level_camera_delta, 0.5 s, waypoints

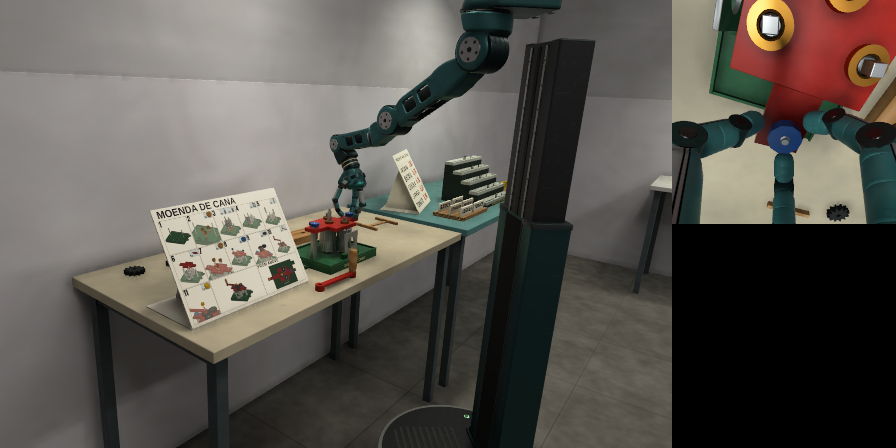R 67 432 1706, -3 100 4, -67 -5 74, 39, tips 0 -28 152, 24 14 152, -24 14 152. Base. Camera 576, 1 27 96, 100 -4 0

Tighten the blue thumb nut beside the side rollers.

R498500501499374494501t500500500i501501500m500500500 B500500500
